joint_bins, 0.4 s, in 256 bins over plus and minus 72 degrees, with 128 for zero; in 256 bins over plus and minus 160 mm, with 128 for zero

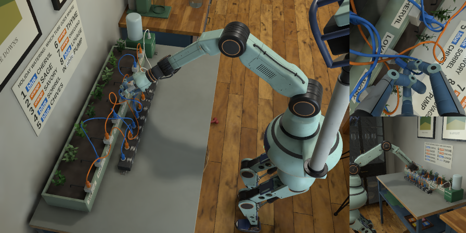R joints 11 45 83 108 31 -120, 752 -22 973, 79 34 -51, 52 7 85, 14, tips 0 26 103, 9 2 142, -9 3 142. Torso joints 275. Base. Camera 330 960 2072, 11 -63 -77, -98 -18 1

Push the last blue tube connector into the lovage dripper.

128 131 127 132 129 124 0 128 128 127 128 128 128 128 128 128 128 128 128 128
